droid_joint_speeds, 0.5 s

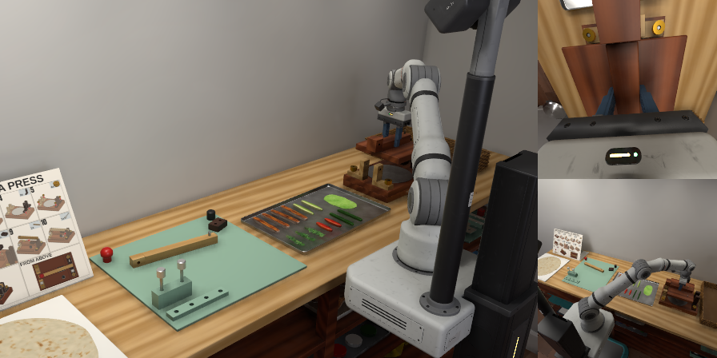R joints 46 53 56 0 72 44, 548 -510 174, 0 1 -100, 100 0 0, 40. Torso joints 560. Base. Camera -612 1223 890, 66 -64 -40, -69 -73 4

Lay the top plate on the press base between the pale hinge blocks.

[0.01, 0.09, 0.01, 0.00, -0.10, -0.01, 0.73, 0.000, 0.000, 0.000, 0.000]
